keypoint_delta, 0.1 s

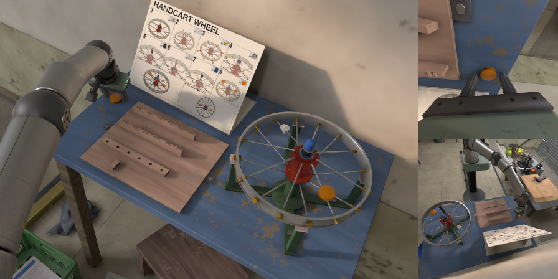R -215 906 958, 8 94 33, -97 0 24, 50. Camera 916, 6 75 66, 100 -9 0

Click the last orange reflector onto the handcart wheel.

R500503501499499500499499501
